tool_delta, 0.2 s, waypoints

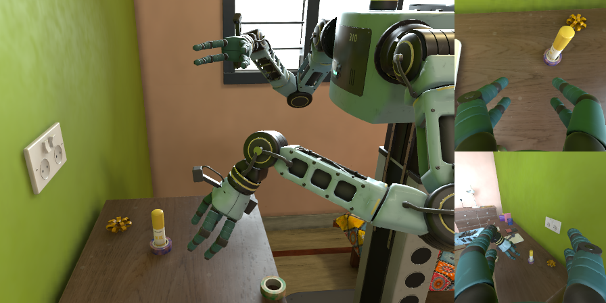R -17 122 913, -43 7 -90, -90 0 43, 112, tips 19 -66 131, 19 66 131, -19 66 131, -19 -66 131. L -52 426 581, -55 84 0, -1 0 100, 67, tips 19 41 131, 19 -42 131, -19 -41 131, -19 42 131. Camera 504, 0 39 92, 100 1 0

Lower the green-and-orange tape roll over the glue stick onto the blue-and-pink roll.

R500500500500500500500 L449460464510498484501t500500500i500500500m500500500r500500500
